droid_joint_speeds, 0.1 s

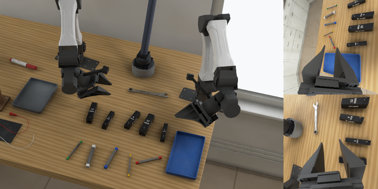R joints 26 9 112 63 50 97, 261 -42 111, -34 54 -77, 92 35 -16, 45. L joints -30 -15 130 48 36 55, 327 270 165, 55 -62 -56, -73 -3 -68, 30. Camera 1437 558 1444, -65 -25 -72, -38 92 2

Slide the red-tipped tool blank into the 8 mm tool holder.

[0.29, 0.15, -0.38, 0.19, 0.41, -0.10, 0.40, 0.21, 0.19, -0.25, 0.06, 0.17, -0.52, 0.60]
